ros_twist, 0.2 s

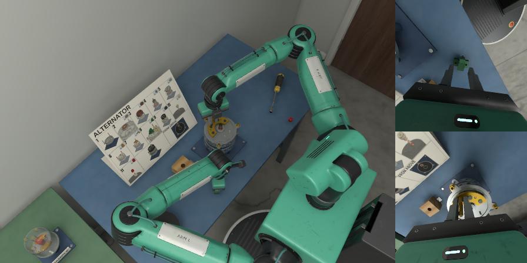R 519 -169 180, 0 0 -100, -54 -84 0, 13. L 378 9 59, 0 0 -100, -62 78 0, 36. Camera 146 429 1306, 30 -40 -87, -82 -58 -2

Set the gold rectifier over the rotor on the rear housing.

right_twist: {linear: {x: -0.003, y: 0.003, z: -0.027}, angular: {x: 0.00, y: 0.00, z: 0.00}}
right_gripper: {position: 0.000}
left_twist: {linear: {x: 0.000, y: 0.000, z: 0.000}, angular: {x: 0.00, y: 0.00, z: 0.00}}
left_gripper: {position: 0.036}
